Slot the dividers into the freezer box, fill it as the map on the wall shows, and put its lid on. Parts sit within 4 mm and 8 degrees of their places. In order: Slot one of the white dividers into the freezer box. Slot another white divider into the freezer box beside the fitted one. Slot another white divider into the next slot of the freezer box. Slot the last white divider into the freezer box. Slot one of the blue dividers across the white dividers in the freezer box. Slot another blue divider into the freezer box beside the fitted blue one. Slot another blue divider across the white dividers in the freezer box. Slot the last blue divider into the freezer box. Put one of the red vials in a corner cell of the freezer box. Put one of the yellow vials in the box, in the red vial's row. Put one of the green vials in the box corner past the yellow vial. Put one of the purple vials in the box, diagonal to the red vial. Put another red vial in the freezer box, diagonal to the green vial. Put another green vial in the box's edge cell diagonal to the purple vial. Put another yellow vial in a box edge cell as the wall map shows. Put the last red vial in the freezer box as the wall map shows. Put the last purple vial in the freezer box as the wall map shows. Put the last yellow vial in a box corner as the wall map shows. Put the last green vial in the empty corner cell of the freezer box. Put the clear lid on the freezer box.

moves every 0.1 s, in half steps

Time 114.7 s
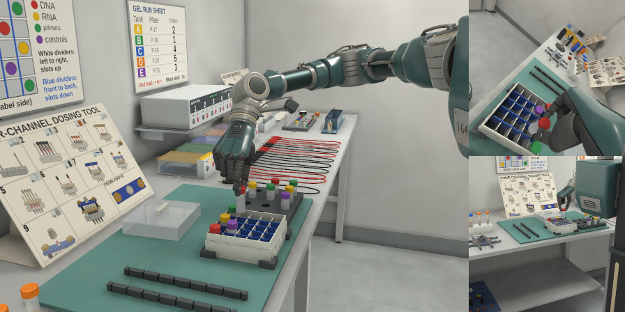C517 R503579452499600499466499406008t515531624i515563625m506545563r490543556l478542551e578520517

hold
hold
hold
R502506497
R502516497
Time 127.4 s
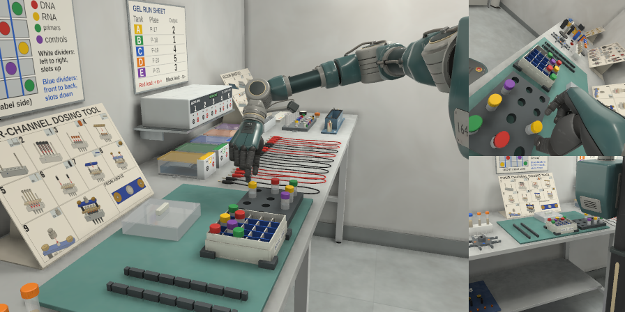C517 R510588500500600500466500406024t515519624i515573626m506543574r490540566l478539560e594518520

R504524498501498498500t500505500
R502526497t500505500i500493500
R502520497500500500500t500504500i500493500
R501512498t500504500i500493500
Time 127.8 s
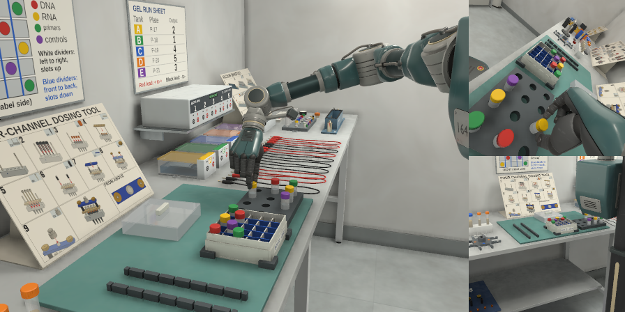C517 R511593500501600500466500406014t515525624i515565626m507543574r490540566l478539560e592519520

R501504498t500504500i501493500
Rt500504500i501493500
Rt500501500i501497499
Rt500505499i501494498l501500499
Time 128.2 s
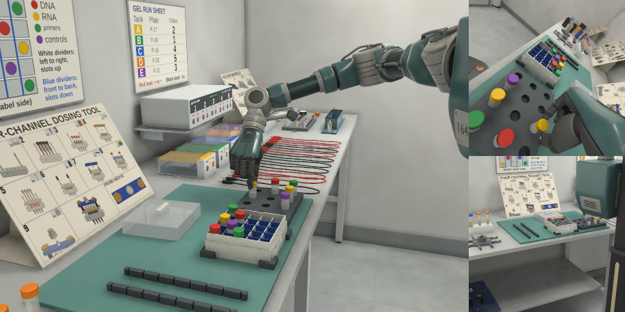C517 R510593500501600500466500406011t515526625i516560626m507544574r490540566l478539560e592519520

Rt501510497i502490496m500500497r500500498l501500497
Rt501513496i501488496r500500497
Rt501512497m500500497
Rt501512497i502488496m500500497r500500497l501501497
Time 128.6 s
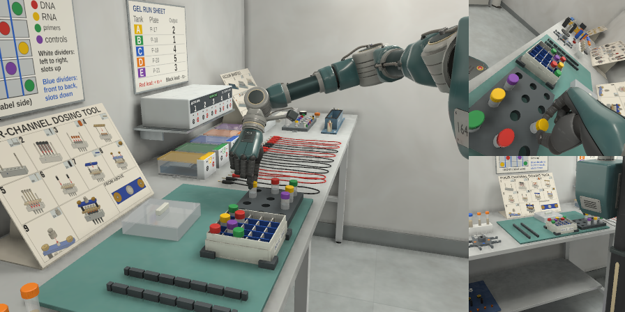C517 R510593500501600500466500406009t515528624i516559625m507544571r490540563l479539557e592519520

R502494497m500500497r500500497
R504472498m500500497
R502442497m500500497r500500497l500500498
R501410486
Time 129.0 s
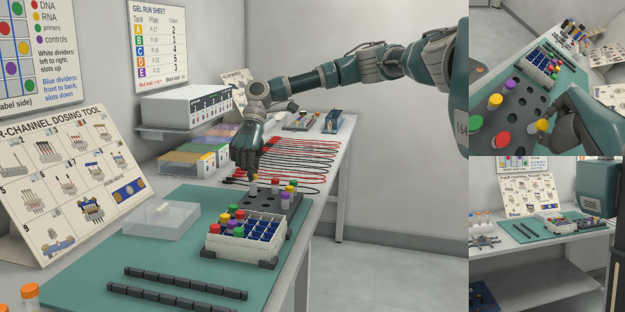C517 R511586500501600500466500406009t515528624i516559626m507544567r490540560l479540554e593518520

R500398466503500500500m500500497r500501497l500500498
R499424427
R499464390m500500497l500501498e492494501
R499490370503498500500e483500500
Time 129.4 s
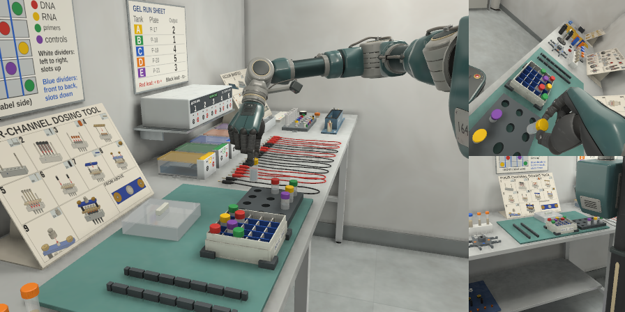C517 R510573484501600502466502406009t515528624i516559626m507544564r490541557l479540552e595515520

R498498367m500501498r499501499e472508497
R499508373e464514496
R501516384500500500500t502512497r500501499l500501499e462516494
R501524414e463512493
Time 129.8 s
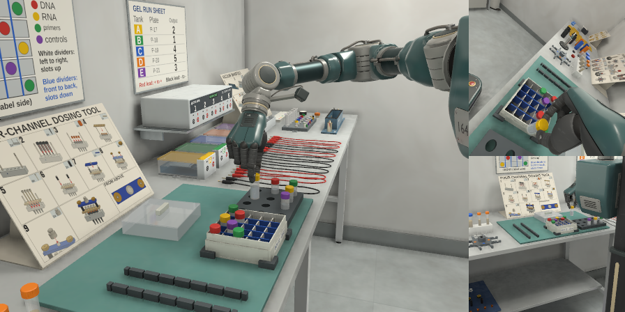C517 R510575459501600503467503406009t515528624i516559626m507545563r490541557l478541551e587517519

R502530447e475512494
R501522476r499502499
hold
R502500497502500501500
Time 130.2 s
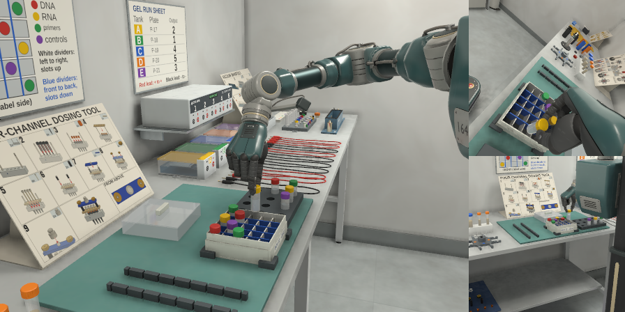C517 R510579454501600503467503406009t516528624i516559626m507545563r490543556l478542550e584519518

hold
hold
R500508500500502500500
R500520500
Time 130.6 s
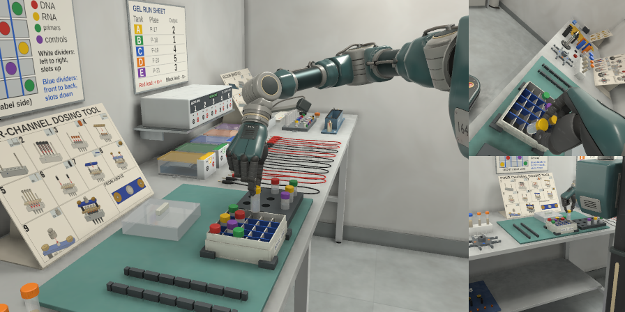C517 R510579455501600504466504406009t516528624i516559626m507545563r489543556l478542550e584519518

R500526500
R501524498
R501530498500500500500
R502536497
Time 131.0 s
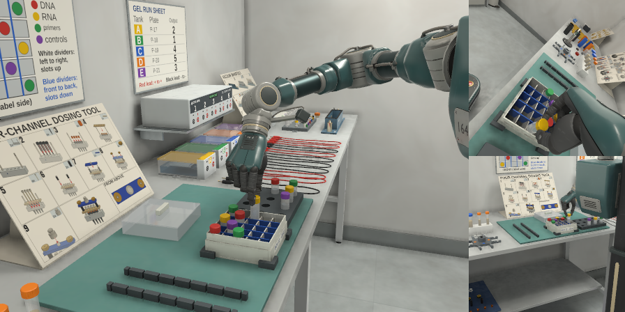C517 R510586455501600504466504406009t516528624i516559626m507545563r489543556l478542550e583521518

R502536497
R501530498
R503518500
hold
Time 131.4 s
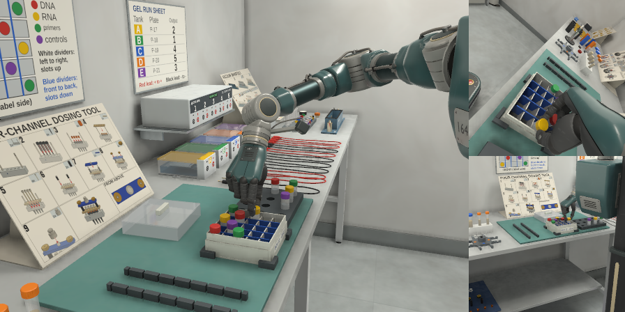C517 R510592455501600504466504406009t516528624i516559626m507545563r489543556l478542550e582523518

R502498497
hold
Rt502509498i501491497
R501500498t500503499i500497499
R501502498t500499500i500501500
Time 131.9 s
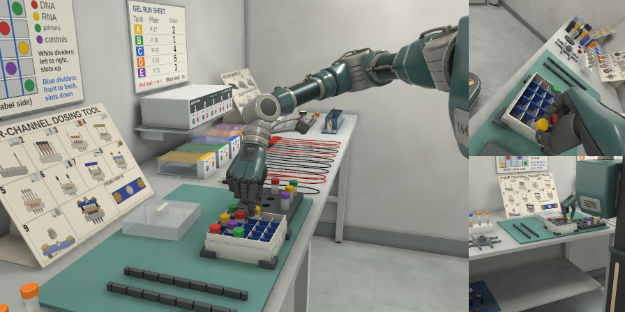C517 R510592455501600504466504406010t516527624i516560626m507545563r489543556l478542550e582523518

Ri500501500
Rt500498500i500502500
Rt500498500i500502500
Rt500494500i500507500m500500502r500499501l500499501
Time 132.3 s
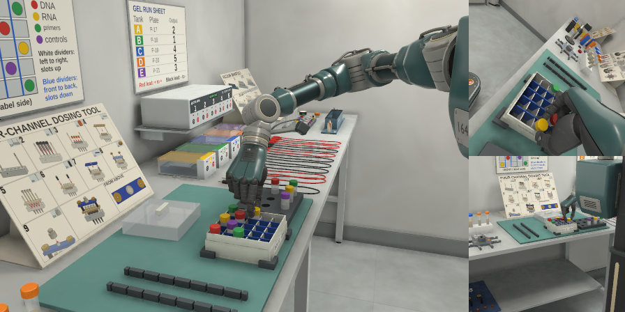C517 R510592455501600504466504406013t516525624i516562626m507545563r489543556l478542550e582523518

Rt499495500i499508500r500499502l501497503
Rt499498500m500498507r500498506l500499504
R501494498t499501500m500498508r500499504l501499503
R503472500t500497500i500506500m500499507r500499507l501500506
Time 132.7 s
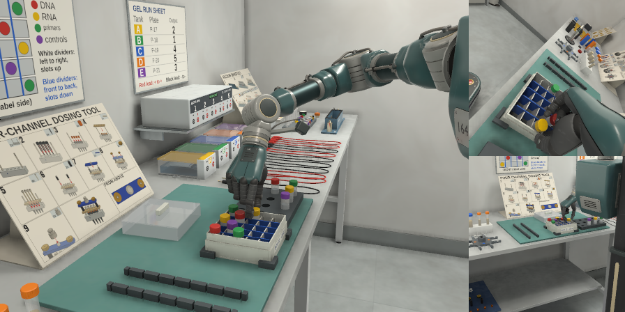C517 R510592455501600504466504406020t515521624i515570626m507543569r490541560l478540554e582523518

R506450509m499501505
R517448545m499500502r500499504
R530462584498500499500m500500502l500500502
R540480611497500500500m500500501
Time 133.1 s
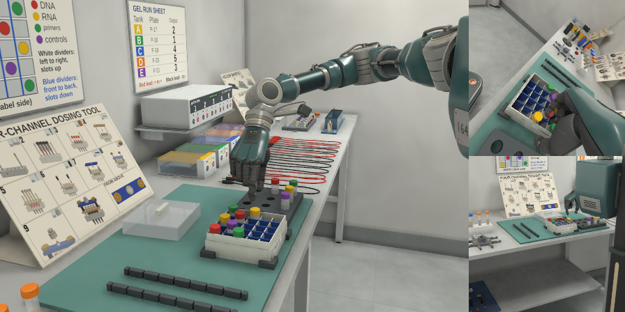C517 R512584461501600504466504406026t515518624i515575626m506543573r490540565l479539559e590518520

R542492618497500500500
R541498620
R540500618498500499500
R540506614
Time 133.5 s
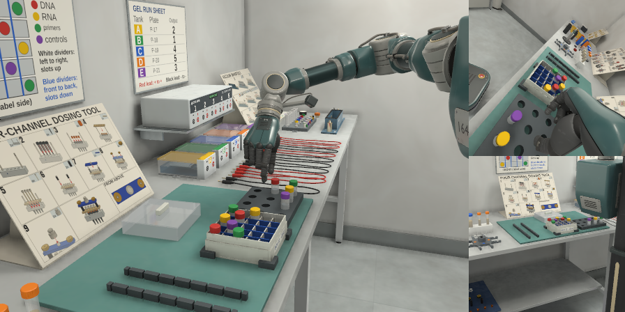C517 R520582486501600501466502406026t515518624i515575626m506543574r490540566l479539560e603512521

R538512604499500502500
R528522577
R517528547500500500500
R509520519
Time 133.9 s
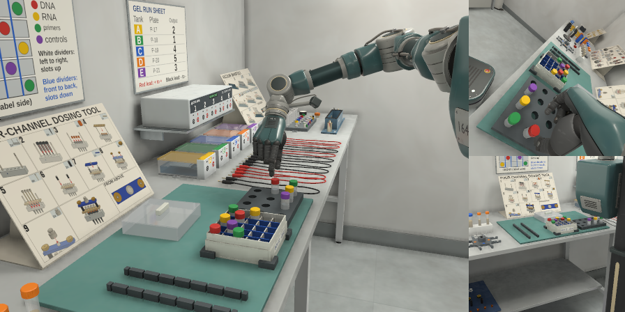C517 R526586506500600500466500406026t515518624i515575626m506543574r490540566l479539560e607510521

hold
hold
R502498497
R501500498t500503500i500496499
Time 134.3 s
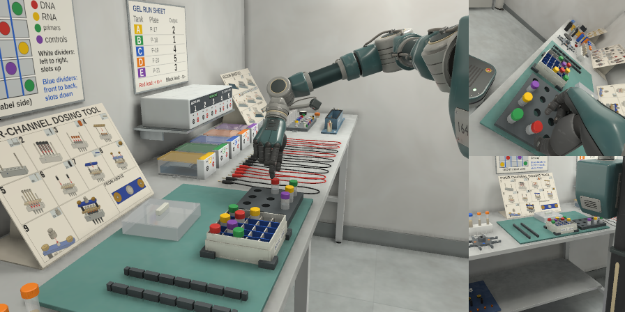C517 R526587507500600500466500406026t515518624i515575626m506543574r490540566l479539560e606510521

R501508498t500505500i500494499
R502516497i500495500
R504522495t500504500i500496500
R502524497t500504500i500496500
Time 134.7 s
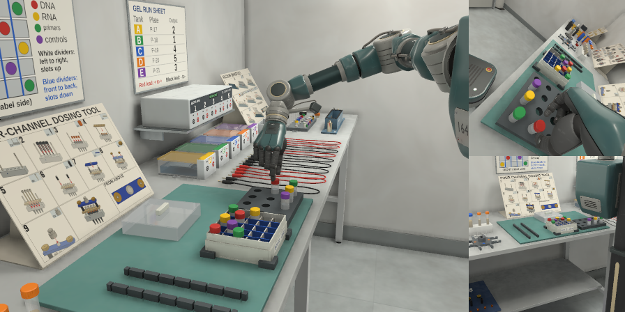C517 R527590506501600500466500406019t515523624i515570625m506543574r490540566l479539560e606511521

R501518498i500495500
R501512498t500504500
Rt500504500i500496500
Rt500504500i500495500
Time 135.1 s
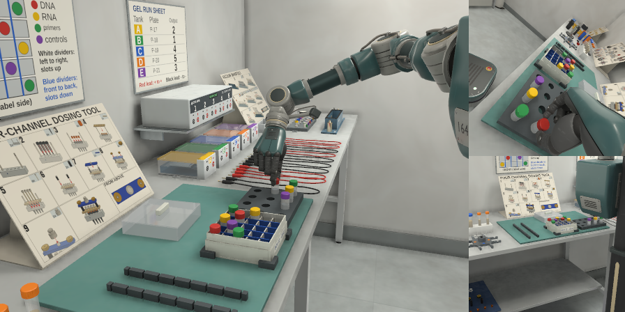C517 R526593506500600500466500406012t515527624i516565625m506543574r490540566l479539560e605512521

Rt500504500
Rt500504500i500495500
Rt500503499i500497499
Rt500507498i501492497m500500497r500500498l500500498
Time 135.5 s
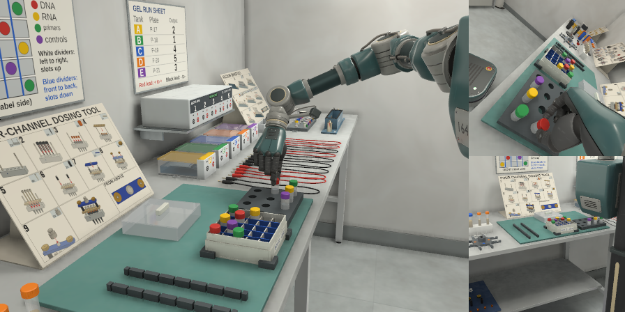C517 R527593506500600500466500406009t515529624i515563626m506543574r490540566l479539560e605512521

Rt501511497i502489496r500500497l501500497
Rm500500497
R502494497t500512497m500500497r500500497l501501497
R502470497t501512497m500500497r500500497
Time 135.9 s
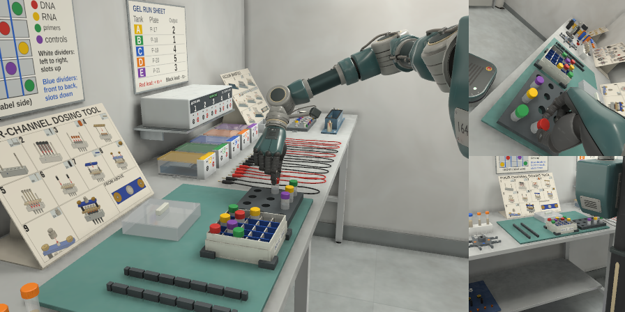C517 R527593506500600500466500406008t515530624i516562625m506544571r490540563l479539556e605511521

R501440496m500500497l500500498
R499410484i501490497m500500497r500501497l500500498
R494400464
R484426427502498501500m500500497r500501497l500501498
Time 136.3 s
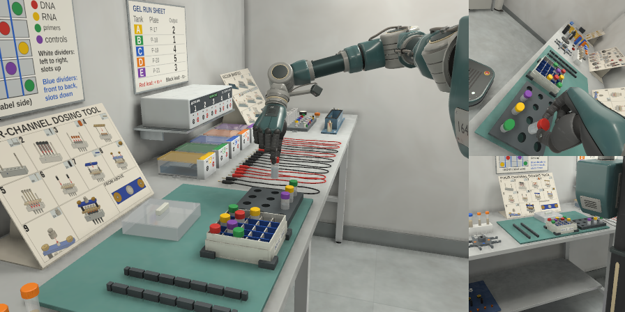C517 R526577503500600500466500406008t515530624i516562625m506544567r490541559l479540554e609508520

R476466391
R470492372500500500500m500500497r500501498l500501498
R470498369
R470498369
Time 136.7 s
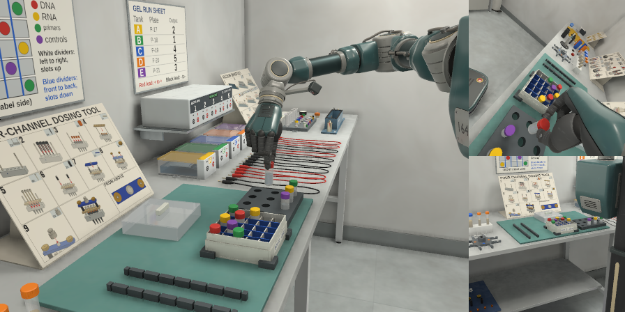C517 R520573476500600501466501406008t515530624i516562625m506544564r490542557l478541552e603511521

R473500368m500501499r500501499l500501499
R471500370499500502500e426528496
R471500370
R471504374
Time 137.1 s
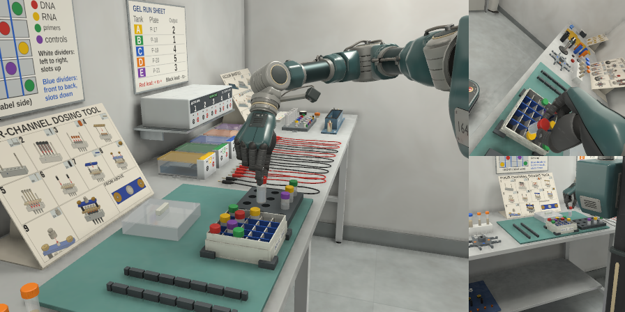C517 R513573450499600501466501406008t515530624i516562625m506545563r490542556l478542551e588517519

R476514383
R483526415
R492532447
R498522476
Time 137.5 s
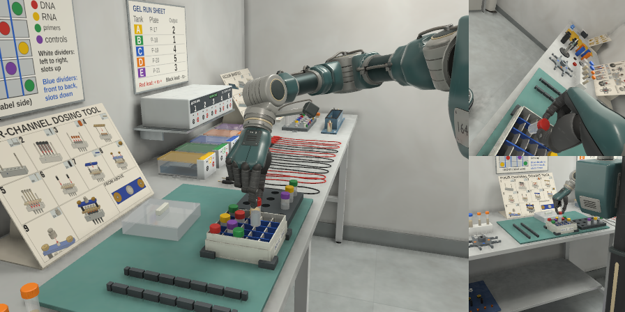C517 R510579434500600501466501406008t515530624i516562625m506545563r490542556l478542551e574524515

R502508491
hold
hold
R503508500
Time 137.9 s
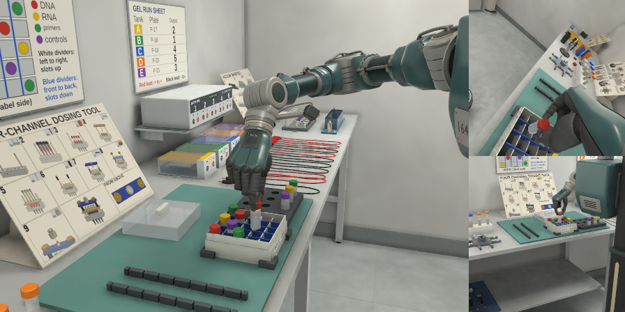C517 R510579434499600501466500406008t515530624i516562625m506545563r490542556l478542551e574525515

R504518501
R504524501501500498500
R503526500
R500530497
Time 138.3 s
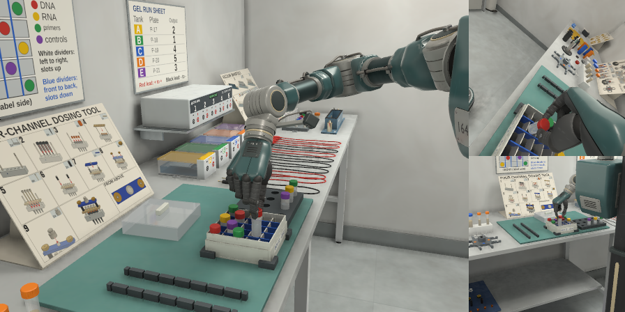C517 R510584435500600501466501406008t515530624i516562625m506545563r490542556l478542551e574526515

R500536497e497506498
R502536497e498504499
R502530497
R501518498
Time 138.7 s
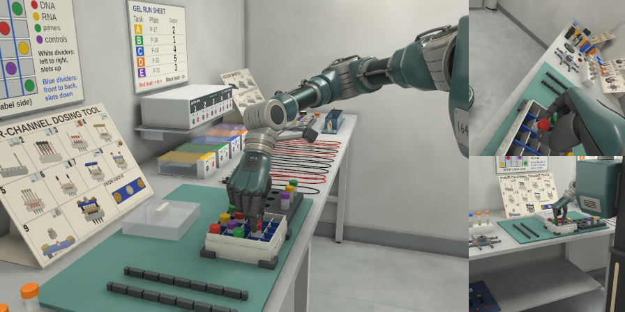C517 R510591435500600501466501406008t515530624i516562625m506545563r490542556l478542551e573527514

R501506498
hold
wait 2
R501500498t502509498i501493498
R501502498t500503499i500497499
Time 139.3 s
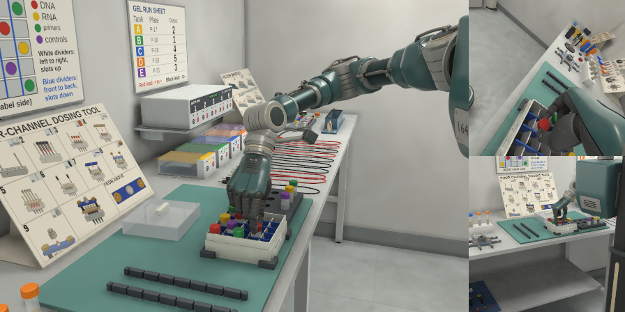C517 R510592435500600501466501406008t515530624i516562625m506545563r490542556l478542551e573528514

Rt500499500i500501500
Ri500501500
Rt500498500i500502500
Rt500498500i500502500
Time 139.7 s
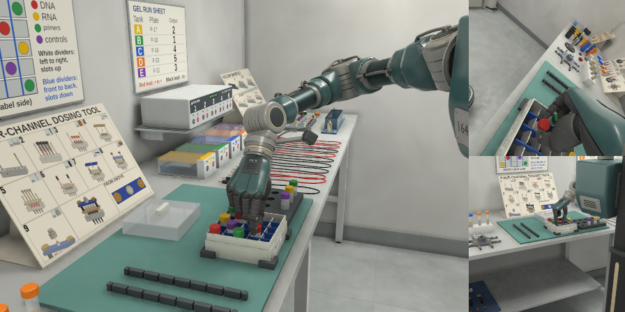C517 R510592435500600501466501406012t515528624i516564625m506545563r490542556l478542551e573528514

Rt500494500i500506500m500500502r500499502l500499501
Rt500496500m500500504r500497503
Rt500497500m500500506r500498506l500499504
R504494498t500499500m500500506l501497505
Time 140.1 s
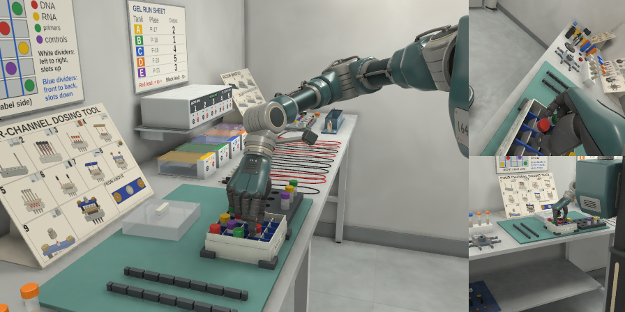C517 R510592435500600501466501406019t515524624i516570625m506545568r490540560l478541553e573528514

R503474500t500495500i500506500m500500506r500500503l501498506
R505452506m500500502r500500502l501499504
R519448539m500500502r500500502l500501503
R535460570t500498500m500499502r500500502l500500502
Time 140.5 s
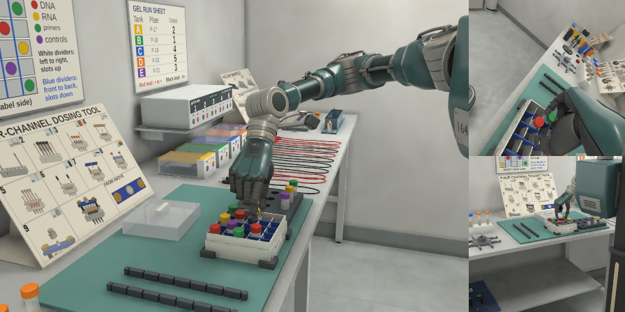C517 R512584440500600501466501406026t515519624i516576625m506544572r490540564l478539559e576525516

R545476598m500499503r500500502
R549490605498500499500r500500502
R551500609
R550502608
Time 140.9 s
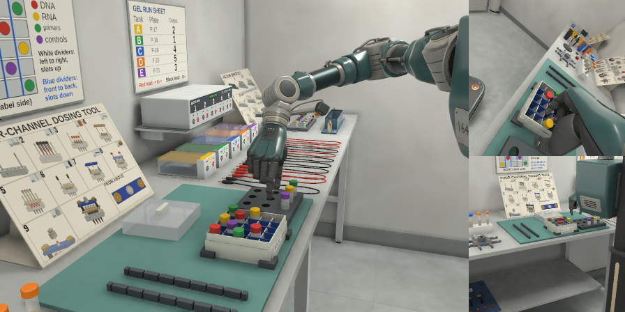C517 R521582459500600500466500406026t515518624i516576625m506543574r490540566l478539560e596516520

R547506602
R541512592
R532522568
R519528541
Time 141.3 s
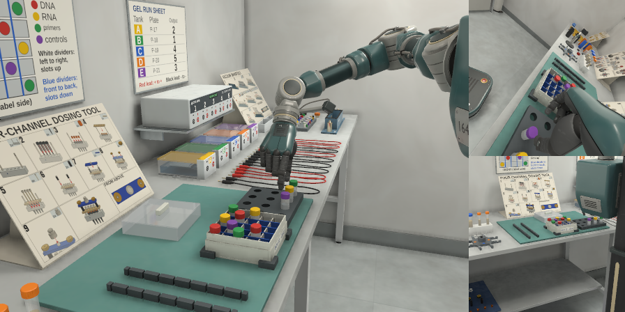C517 R529584478500600500466500406026t515518624i516576625m506543574r490540566l478539560e608509520

R510520517
hold
hold
hold
hold
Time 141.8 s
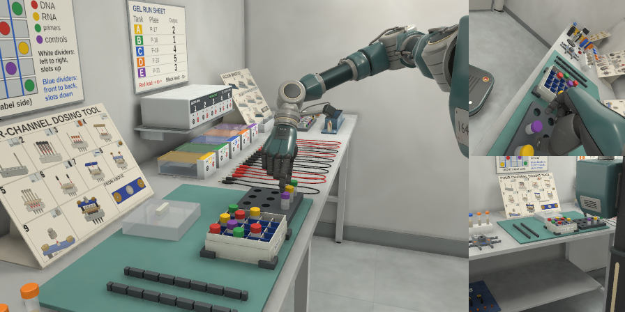C517 R530587481501600500466500406026t515518624i516576625m506543574r490540566l478539560e609508520

R502508497t500503500i499498500
R502518497t500505500i499495500
R502526497t500505500
R501526498t500505500i500495500
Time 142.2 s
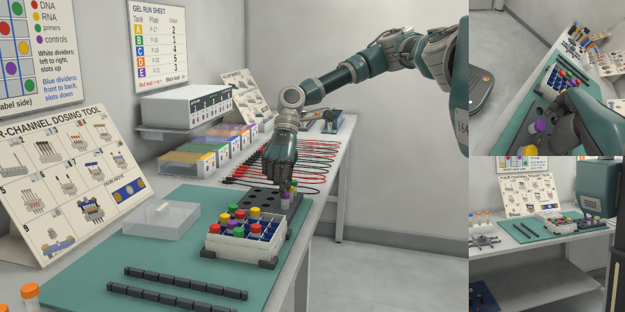C517 R530591481501600500466500406019t515523624i515572625m506543574r490540566l478539560e608509520

R501520498t500504500i500495500
R501512498t500504500i500495500
R502506497t500504500i500495500
Rt500504500i500495500
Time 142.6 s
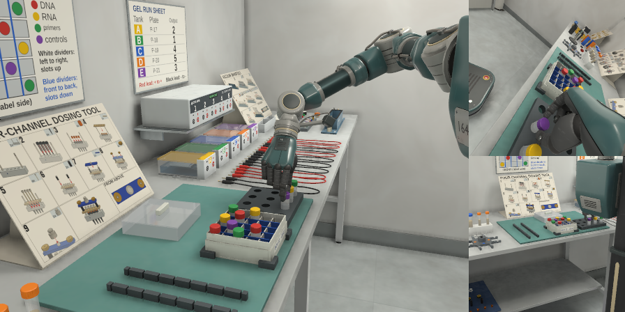C517 R530594481501600500466500406012t515528624i515566626m506543574r490540566l478539560e607510521

Rt500504500i501494500
Rt500504500i501494500
Rt500501499i500498499
Rt500506498i500494498m500500499r500500499l501500499
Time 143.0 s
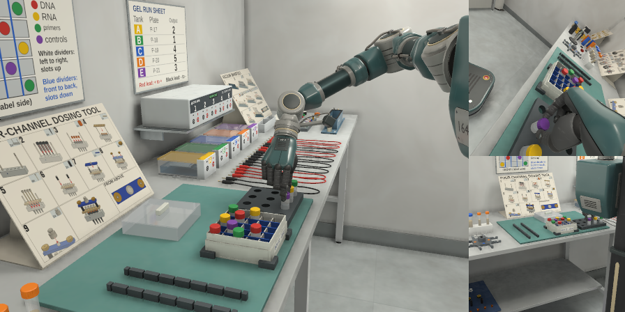C517 R530594481501600500466500406009t515529625i515563626m506543574r490540566l478539560e607510521

Rt501511497i501490497m500500497r500500497l501500497
Rt501512497i502489497
R501494498t501512497m500500497r500500497
R501474498i502489497m500500497r500500497l501501497
